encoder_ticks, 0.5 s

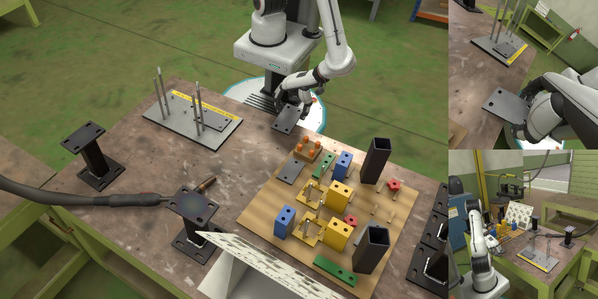R joints -57 28 112 -47 85 135, 364 283 31, 4 1 -100, 1 -100 -1, 69, tips 21 20 177, 33 111 178, 9 111 177, -14 59 81, -31 59 73. Torso joints 341. Base. Camera 1315 675 981, -52 -40 -76, -56 82 -5
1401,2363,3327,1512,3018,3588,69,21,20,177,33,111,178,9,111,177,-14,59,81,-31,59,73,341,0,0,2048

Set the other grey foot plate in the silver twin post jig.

1399,2353,3326,1506,3032,3582,54,25,65,167,32,88,173,8,89,172,-15,60,79,-31,60,72,341,0,0,2048
